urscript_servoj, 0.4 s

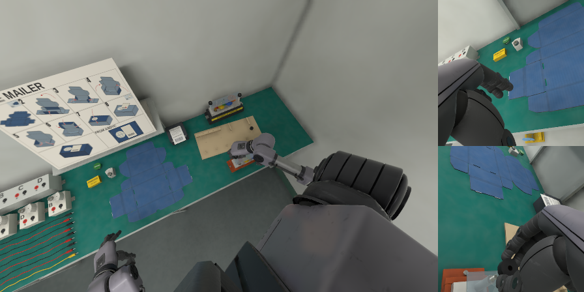R joints -33 24 124 36 -55 -27, 288 -285 939, 0 1 -100, 82 57 1, 17, tips 15 31 124, 22 62 125, 5 63 125, -12 43 56, -28 40 51. L joints -20 24 124 14 -65 14, 381 347 1005, 0 0 -100, -100 0 0, 96, tips 15 12 123, 26 -105 124, 5 -106 125, -16 -106 122, -40 -102 103. Torso joints 642. Base. Camera 197 -42 1729, 24 -27 -93, -74 -67 0
servoj([-0.5742, 0.4143, 2.1712, 0.6349, -0.9570, -0.4724]) # right
rq_move(209) # right
set_thumb([0.015, 0.031, 0.124]) # right
set_index([0.022, 0.062, 0.125]) # right
set_middle([0.005, 0.063, 0.125]) # right
set_ring([-0.012, 0.043, 0.056]) # right
set_little([-0.028, 0.040, 0.051]) # right
servoj([-0.3466, 0.4123, 2.1623, 0.2434, -1.1417, 0.2482]) # left
rq_move(0) # left
set_thumb([0.015, 0.012, 0.123]) # left
set_index([0.026, -0.105, 0.124]) # left
set_middle([0.005, -0.106, 0.125]) # left
set_ring([-0.016, -0.106, 0.122]) # left
set_little([-0.040, -0.102, 0.103]) # left
set_torso([0.642])
set_base([0.000, 0.000, 0.0000])

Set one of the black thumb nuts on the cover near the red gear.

servoj([-0.5653, 0.3875, 2.1195, 0.6464, -0.9291, -0.5230]) # right
rq_move(249) # right
set_thumb([0.017, 0.046, 0.119]) # right
set_index([0.021, 0.055, 0.123]) # right
set_middle([0.005, 0.056, 0.122]) # right
set_little([-0.027, 0.040, 0.051]) # right
